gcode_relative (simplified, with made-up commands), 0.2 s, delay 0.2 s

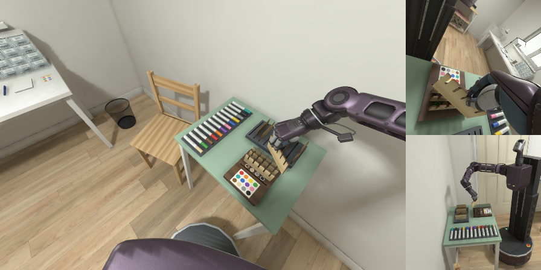R 459 -150 152, 5 1 -100, -40 92 -1, 0, tips 12 34 105, 20 46 105, 5 46 106, -8 35 47, -18 35 43. Base. Camera 123 19 569, 59 18 -79, 28 -96 0

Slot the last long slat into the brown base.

G91 G1 X-17.5 Y21.4 Z-3.2 A-1.3 B1.2 C11.4 S0.2
